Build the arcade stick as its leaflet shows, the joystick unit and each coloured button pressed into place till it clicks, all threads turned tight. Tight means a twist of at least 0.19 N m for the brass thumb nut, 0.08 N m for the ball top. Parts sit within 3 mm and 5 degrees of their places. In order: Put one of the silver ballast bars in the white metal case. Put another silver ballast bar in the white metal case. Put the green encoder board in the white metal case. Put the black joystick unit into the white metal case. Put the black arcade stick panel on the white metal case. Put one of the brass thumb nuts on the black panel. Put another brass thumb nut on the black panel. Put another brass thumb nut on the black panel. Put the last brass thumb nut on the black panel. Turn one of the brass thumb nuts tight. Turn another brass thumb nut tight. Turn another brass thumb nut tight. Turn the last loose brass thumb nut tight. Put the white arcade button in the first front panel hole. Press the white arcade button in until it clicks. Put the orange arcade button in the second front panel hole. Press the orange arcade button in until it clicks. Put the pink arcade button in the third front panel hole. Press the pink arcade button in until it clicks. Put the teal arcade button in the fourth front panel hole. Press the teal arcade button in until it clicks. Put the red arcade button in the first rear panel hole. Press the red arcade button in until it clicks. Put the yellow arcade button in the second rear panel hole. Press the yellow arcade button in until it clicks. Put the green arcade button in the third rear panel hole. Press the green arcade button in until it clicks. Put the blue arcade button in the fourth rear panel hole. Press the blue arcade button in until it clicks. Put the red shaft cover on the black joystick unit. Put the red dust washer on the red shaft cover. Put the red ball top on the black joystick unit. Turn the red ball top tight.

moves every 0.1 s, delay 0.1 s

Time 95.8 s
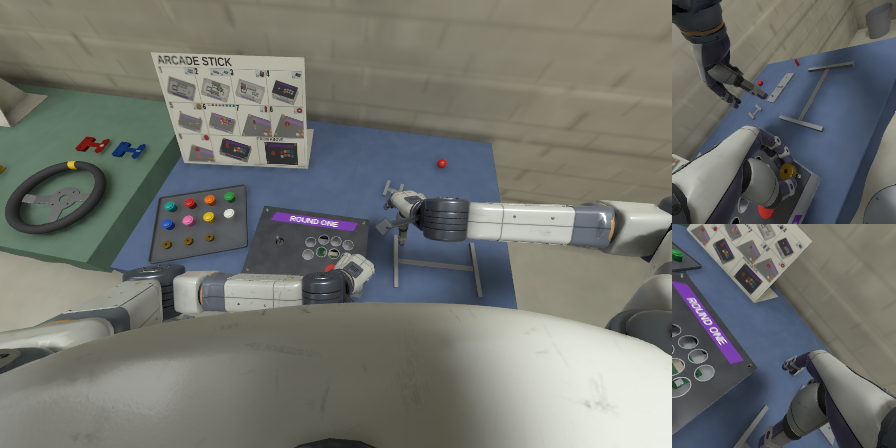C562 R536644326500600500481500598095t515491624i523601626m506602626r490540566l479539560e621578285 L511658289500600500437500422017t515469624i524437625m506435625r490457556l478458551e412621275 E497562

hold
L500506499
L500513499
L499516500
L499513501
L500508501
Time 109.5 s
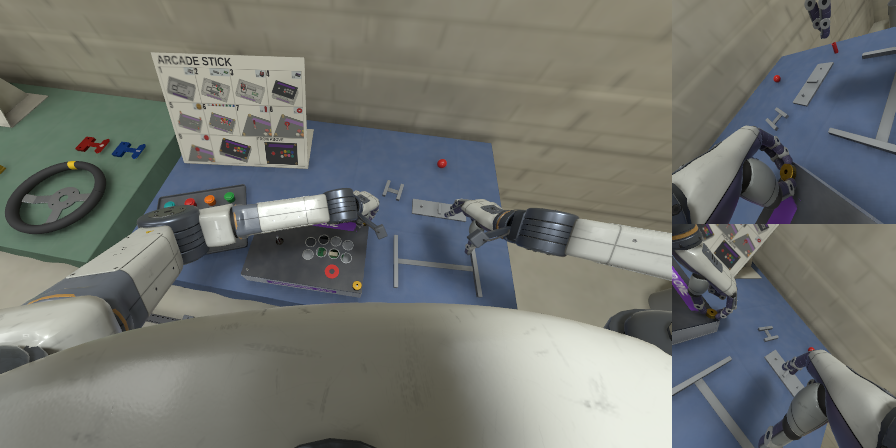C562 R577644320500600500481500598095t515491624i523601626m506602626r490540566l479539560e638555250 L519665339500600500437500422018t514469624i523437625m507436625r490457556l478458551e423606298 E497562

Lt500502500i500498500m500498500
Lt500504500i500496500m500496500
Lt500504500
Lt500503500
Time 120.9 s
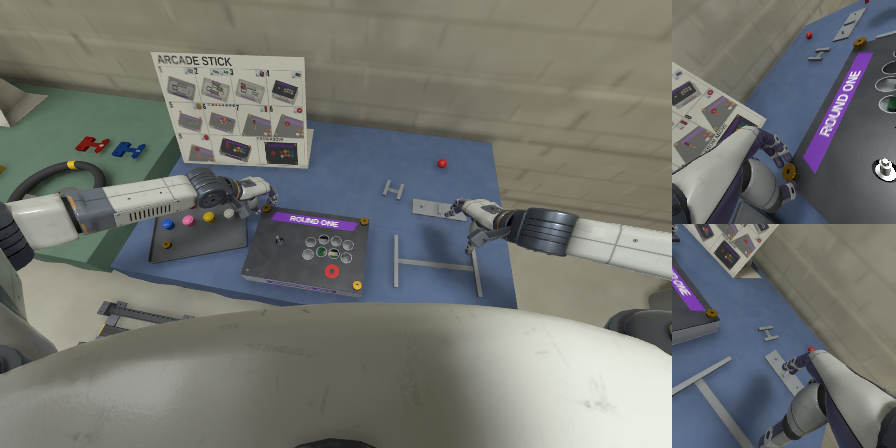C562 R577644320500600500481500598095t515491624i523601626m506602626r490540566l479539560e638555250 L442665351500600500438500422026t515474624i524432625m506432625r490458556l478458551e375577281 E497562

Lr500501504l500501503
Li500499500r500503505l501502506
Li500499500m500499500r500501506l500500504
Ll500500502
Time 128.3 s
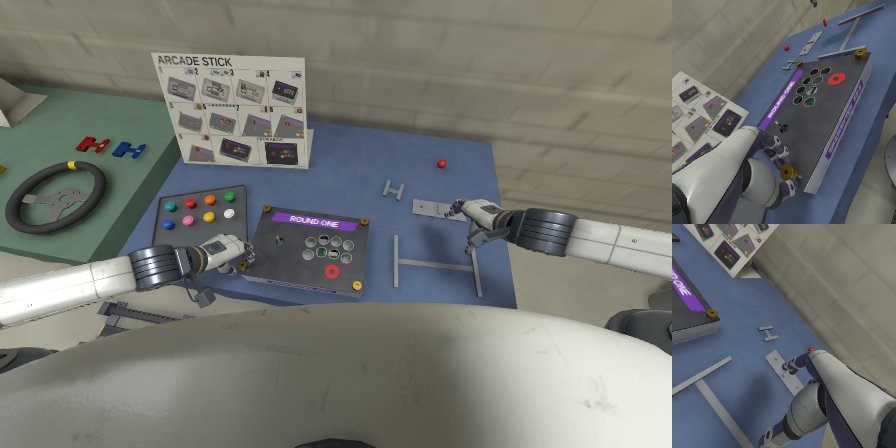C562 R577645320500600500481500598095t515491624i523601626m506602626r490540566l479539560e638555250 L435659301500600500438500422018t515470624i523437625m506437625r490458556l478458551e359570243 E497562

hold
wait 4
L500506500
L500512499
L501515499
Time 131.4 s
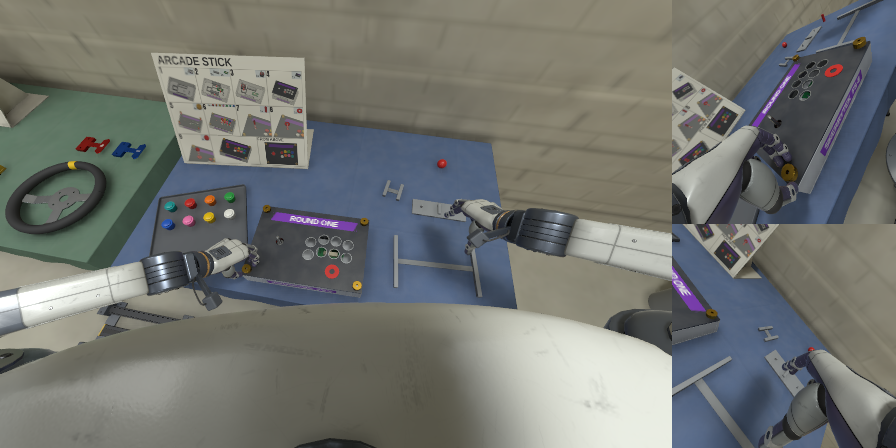C562 R577645320500600500481500598095t515491624i523601626m506602626r490540566l479539560e638555250 L435665301500600500438500422029t515475624i524431626m506431625r490459563l479460557e360575244 E497562

Lr500500502l500500502
R499500500500499500500t500506500i501498499m500495499 L500500500500497500500
R496501502500496500500t500513500i501492499m500489499 L500501499499483500500r500501502
R492501503500494500500t500512500m500488500 L501500499499468500500l500501501
R486502505501489500500t500511500i500495499m500487501 L501500500500457500500
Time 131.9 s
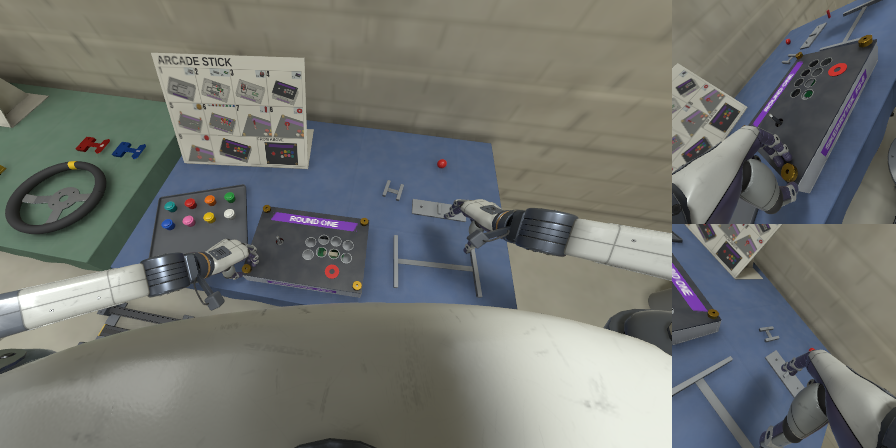C562 R576645320500600500479500598084t515498625i524597627m506597625r490540566l479539560e638555251 L435666301500600500445500417029t515475624i524431626m506431625r490459565l479460559e360576243 E497562

R477504508501482500500t500512500i500492499m500488500 L501499501501449500500e515538498
R468506511500475500500t500513500i500489500m500488500 L501499501501452500500
R463507513500471500500t500511500i500490500m500488500 L501499501501470501500
R462507513500470500500t500510500i500488500m500494500
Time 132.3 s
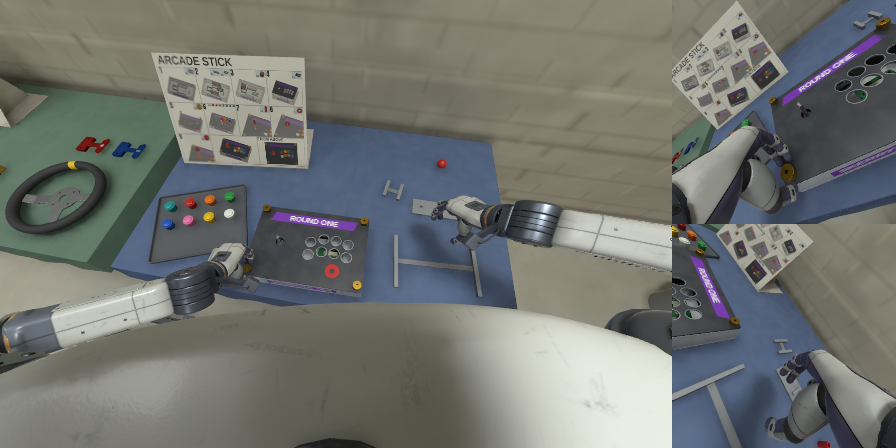C562 R566646324500600500452500588052t515515625i524583626m506579625r490540566l479539560e636561260 L435665301501600500511500401029t515475624i524431626m506431625r490460566l478461560e366591242 E497562

R461507513500469500500t500502500i500489500m500495500
R461507513500469500500t500502500i500495500m500497500
R462507513500469500500i500499500m500498500
R462507513500469500500t501512498i499495499m500494499r500500499l500500498e478503546
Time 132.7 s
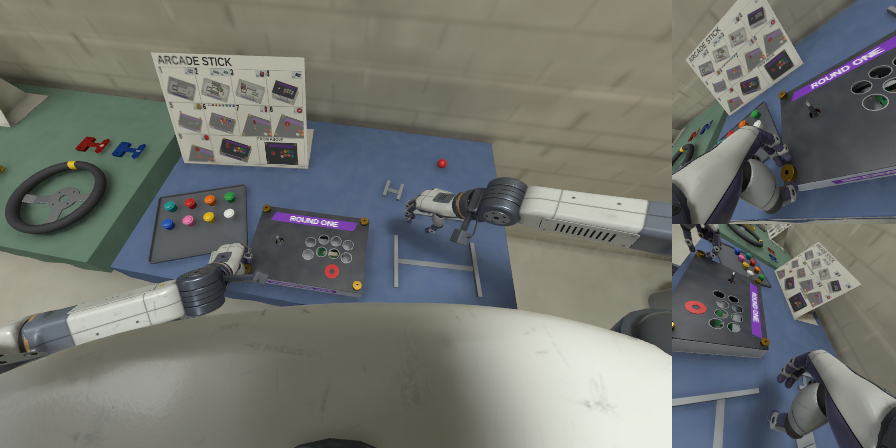C562 R550649329500600500420500560038t515520625i524573626m506572625r490540566l479539560e630566276 L435665301500600500515500401029t515475624i524431626m506431625r490460566l478461560e367592242 E497562

R461507513500468500500t500503500i500497500m500499500r499500500l501500500e474505546
R462507513501469500500t501510498i499493499m500494499r500500499l500500498e471510542
R461507512500469500500t499496500i500501500m500502500r500500501l500500501e468514539
R462507512500470500500t499496500e465516537
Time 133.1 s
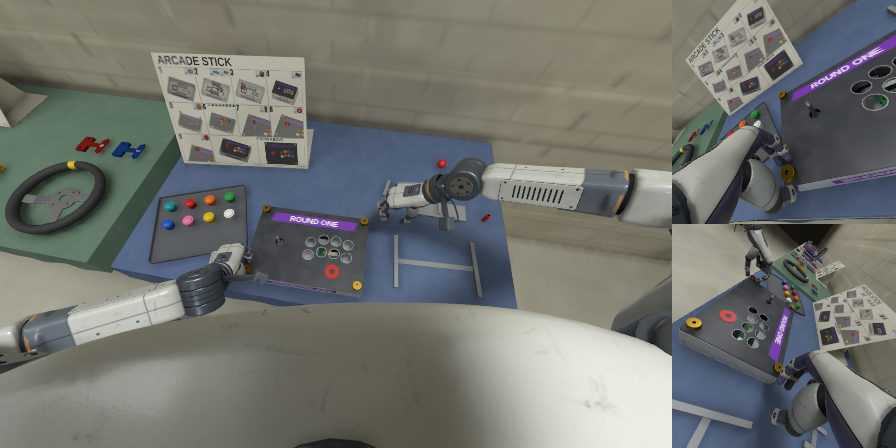C562 R536652334501600500403501525028t516526624i523569625m506569625r490540565l479539559e621568289 L435665301500600500515500401029t515475624i524431626m506431625r490460566l478461560e367592242 E497562

R464507512500471501500t499494501e463515534
R469510510500475501500e465517527
R480512506500484501500e476513516
R490513502500492500500e486511507
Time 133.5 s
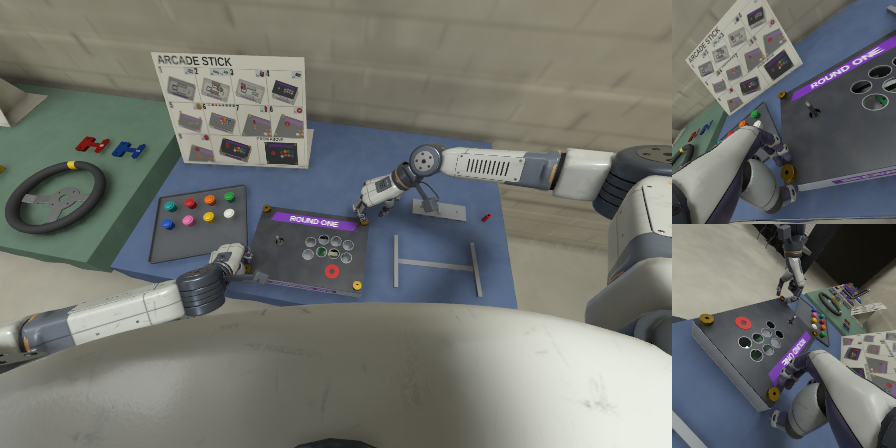C562 R521656338500600499402500483034t515522624i523571625m506571625r490540566l478539560e605576304 L436665301500600500515500401029t515475624i524431626m506431625r490460566l478461560e367592242 E497562

R498508501
hold
hold
R500500500
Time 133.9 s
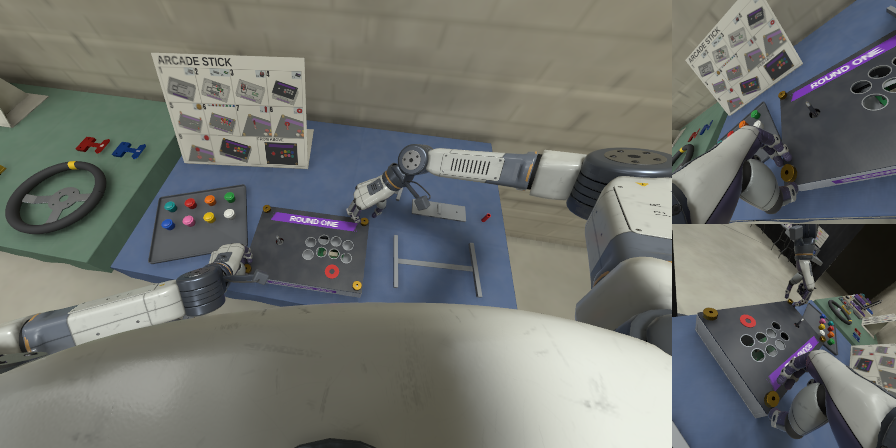C562 R519659339500600500402500479034t515522624i523571625m506571625r490540566l478539560e603577305 L435665301500600500515500401029t515475624i524431626m506431625r490460566l478461560e367592242 E497562

hold
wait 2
R500507500
R500513499
R500517499
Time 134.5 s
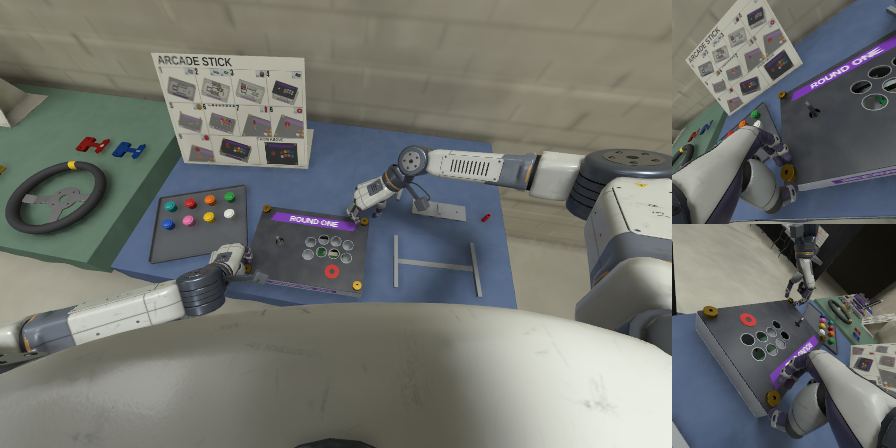C562 R520661339500600500402500479034t515522624i523571625m506571625r490540566l478539560e602579305 L435665301500600500515500401029t515475624i524431626m506431625r490460566l478461560e367592242 E497562

R500515499
R500509500501500500500
hold
hold
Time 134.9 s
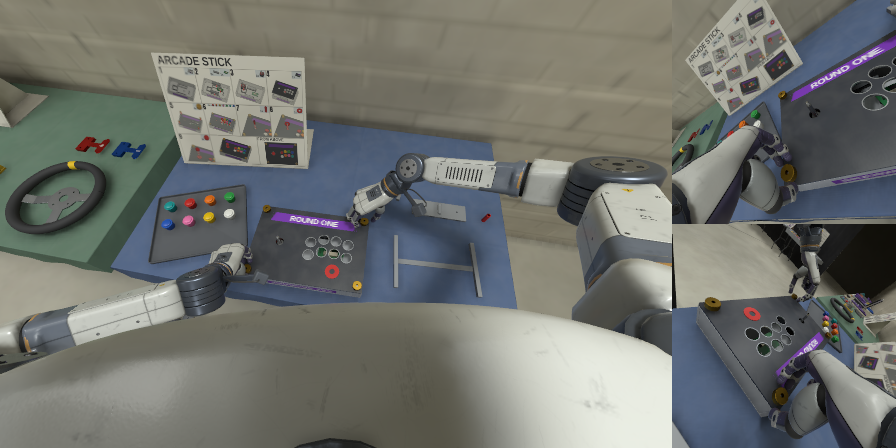C562 R519665339500600500402500479034t515522624i523571625m506571625r490540566l478539560e601581305 L435665301500600500515500401029t515475624i524431626m506431625r490460566l478461560e367592242 E497562

Rt500506500i500495500m500495500 Lt500496501i500507500m500504501
Rt500502500i500499500m500499500 Lt500492501
Rt501508499i500497500m500498500r500500499l501500499 Lt500496500i500507499m500504500
Rt500504500i500496500m500496500r499500500l501500500 Lt500497500m500506500
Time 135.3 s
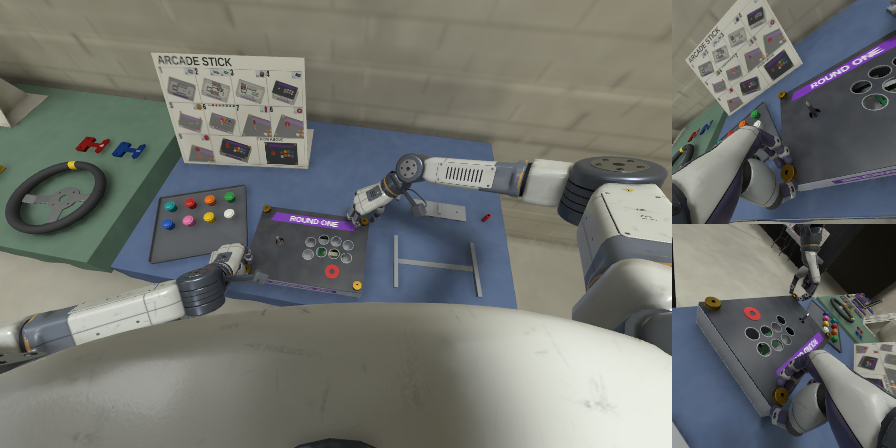C562 R520665339500600500402500479028t515526624i523569625m506569625r490540566l479539560e602581305 L436665301500600500514500401021t515471625i524437626m506435626r490460566l478461560e367592242 E497562

Rr499500500 Lt501495498i499504499m500503499
Rt500502500i500496500m500496500r500500501 Lt501488497i499506499m500505498r500500498l501499498
Rt500503500i500495500m500501500 Lt502481494i498509497m500507496r500500497
Rt500504500i500501500 Li498509497l501499497
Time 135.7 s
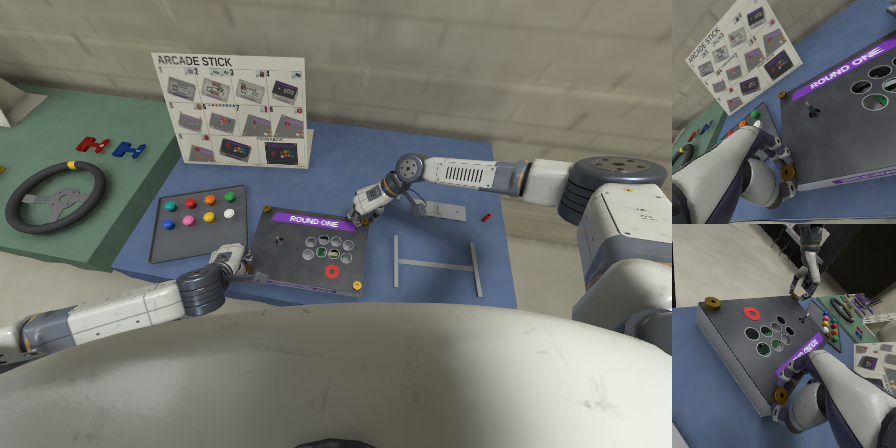C562 R519665339500600500402500479020t515530624i524564626m506566625r490540566l479539560e602581305 L436665301500600500514500401018t515470624i524438626m507436625r490460565l479461558e367592242 E497562

Rt500503499i500498499m500497499r500500499 Li498510497m499508497r500500497
Rt501509497i499495498m500494498r500500497l500500498 Lr500500497l500500498
Rt501510497i499493498m500493498l500500497 Lr500500497l500500498
Rr500500497 Lr500500497l500500498
Rt501510497r500500497l501500497
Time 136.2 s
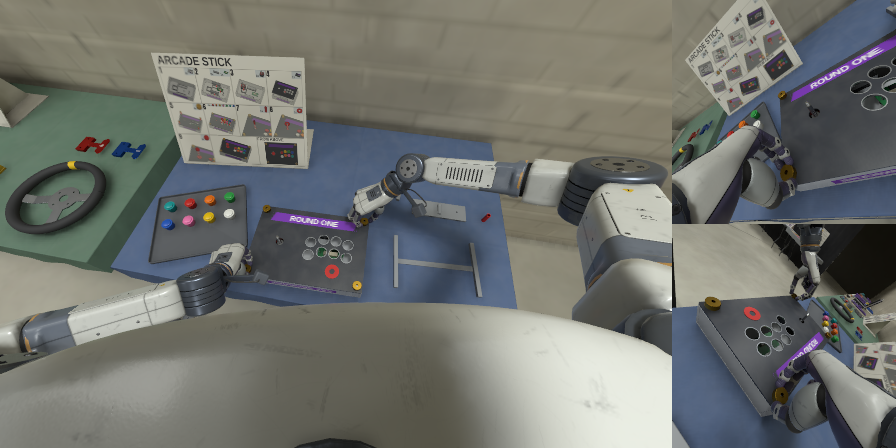C562 R520665339500600500402500479018t515531624i524563625m506565625r490540564l479539557e602581305 L436665301500600500514500401017t515470624i524439626m506437625r490460561l479460555e367592242 E497562

Rr500500497 Lt501482495r500499497l500499498
Rt501511497m500494498r500500497l501501498
Ri499494498r500500497l500500498
Rt501511497m499493498l500500498 Lr499499498l500499498
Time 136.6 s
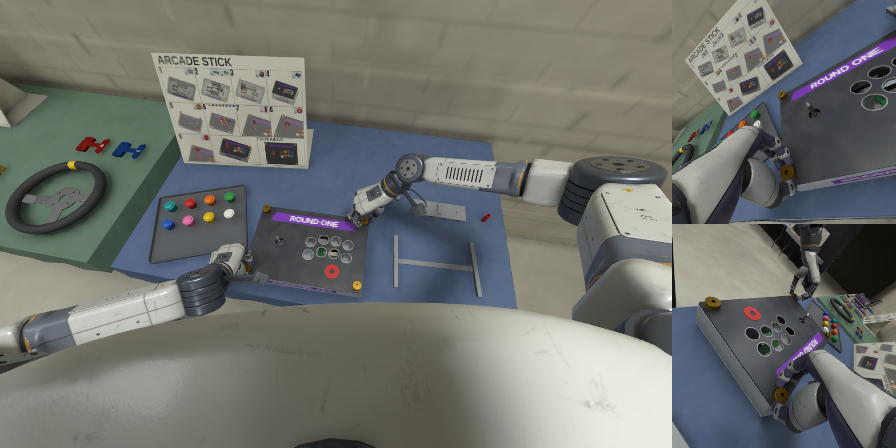C562 R519665339500600500402500479018t515532624i524563625m507565625r490540559l479540554e601581305 L436665301500600500514500401017t515470625i524439626m506437625r491459558l479459553e367592242 E497562

Rt501512497r500501497l500500498 L499500500
R500500501500506500500l500501498 L498500499500506500500
R500500501500516500500t501513496i499493498 L498500499500516500500t500482494r500498499
R500500501500524500500r500501499l500501499e509486499 L498500500500524500500
R500500500500528500500t501514495i499492498m500492497l500501499 L498500500500528500500
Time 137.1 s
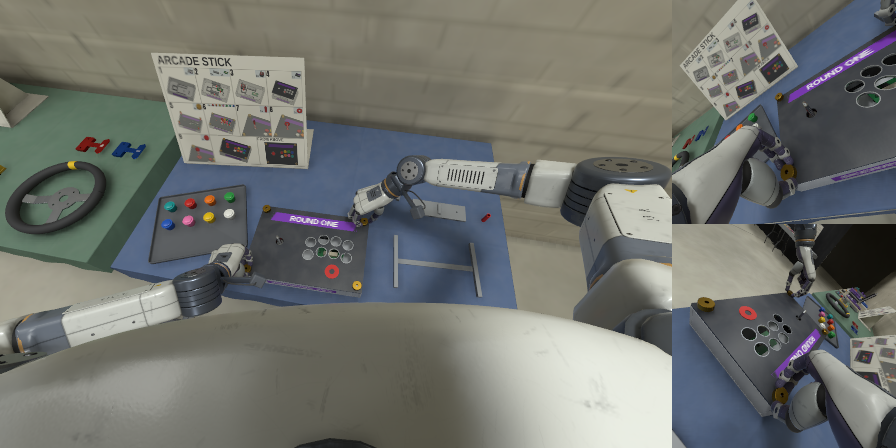C562 R519665339500600500400500492017t516532624i524563625m506565625r490541557l479541552e604579304 L435665301500600500501500400017t516469625i524438626m506437625r490458556l478458551e364587242 E497562

R500500500500528500500r499501499 L498500500500529500500
R500500500500527500500r499501499e509501492 L498500500499528500500
R499500499500528500500r499502499e512522480 L499500500499529500500
R499500499500531500500e513539469 L499500500499531500500
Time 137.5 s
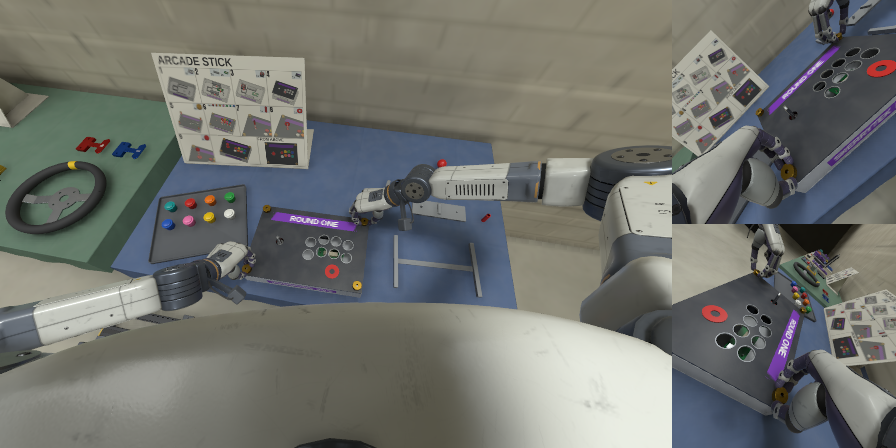C562 R519665339500600500405500530017t516532624i524563625m506565625r490542556l478542551e608579301 L435665301500600500462500407017t516469624i524438626m506437625r490457556l478458551e361579242 E497562

R500500500500533500500e508545465 L498500500500533499500
R500500501500534500500 L498500500500533499500t499484495
R501500501500531500500 L498500501500530499500
R501500501501528500500 L499500501500527500500
